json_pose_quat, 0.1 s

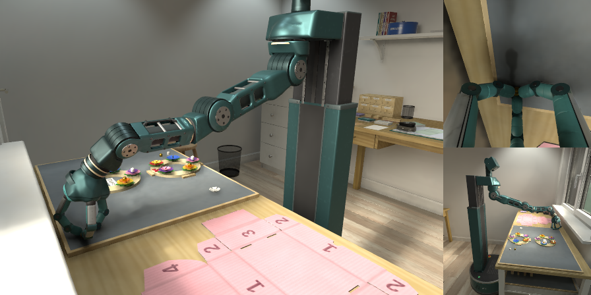R 765 30 16, 18 4 -98, -84 53 -13, 8, tips 0 -13 136, 10 6 136, -10 6 136. Base. Camera 892 741 416, -57 -77 -28, -81 59 0
{"arm": {"position": [0.765, 0.030, 0.016], "rotation": [0.089, -0.486, 0.869, -0.026], "gripper": 0.008, "thumb": [0.000, -0.013, 0.136], "index": [0.010, 0.006, 0.136], "middle": [-0.010, 0.006, 0.136]}, "base": [0.000, 0.000, 0.000]}

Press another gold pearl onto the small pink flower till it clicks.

{"arm": {"position": [0.759, 0.026, 0.022], "rotation": [0.076, -0.483, 0.872, -0.021], "gripper": 0.006, "thumb": [0.000, -0.013, 0.135], "index": [0.009, 0.005, 0.136], "middle": [-0.009, 0.005, 0.136]}}
